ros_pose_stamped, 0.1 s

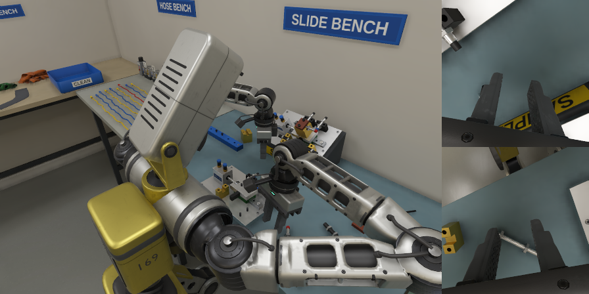R 236 -151 100, -17 4 -98, 19 98 1, 36. L 462 101 86, 0 0 -100, 71 71 0, 31. Base. Camera -136 -461 659, 49 67 -55, 78 -62 -6
right_pose: {position: {x: 0.2365, y: -0.1505, z: 0.1000}, orientation: {x: -0.094, y: -0.992, z: -0.012, w: 0.086}}
right_gripper: {position: 0.0358}
left_pose: {position: {x: 0.4619, y: 0.1010, z: 0.0864}, orientation: {x: -0.382, y: -0.924, z: 0.000, w: 0.002}}
left_gripper: {position: 0.0305}
base: {forward: 0.0000, left: 0.0000, turn_left: 0.000}

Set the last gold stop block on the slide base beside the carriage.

right_pose: {position: {x: 0.2318, y: -0.2155, z: 0.0918}, orientation: {x: -0.120, y: -0.986, z: -0.014, w: 0.111}}
left_pose: {position: {x: 0.4619, y: 0.1011, z: 0.0866}, orientation: {x: -0.382, y: -0.924, z: -0.001, w: 0.002}}
